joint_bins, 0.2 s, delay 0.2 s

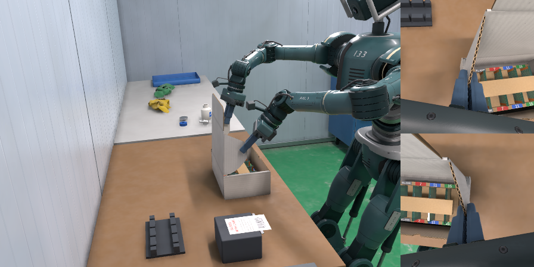R joints 91 41 -94 99 76 -72 43, 541 -158 202, 33 9 -94, 29 -96 1, 2. L joints 91 42 -103 113 46 -59 69, 536 116 191, 63 -17 -76, -29 -96 -2, 2. Torso joints 437. Base. Camera 804 1283 687, -10 -93 -34, -99 13 -6

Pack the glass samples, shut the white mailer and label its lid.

124 127 124 145 100 125 173 0 120 115 122 134 97 100 168 0 128 128 128 128
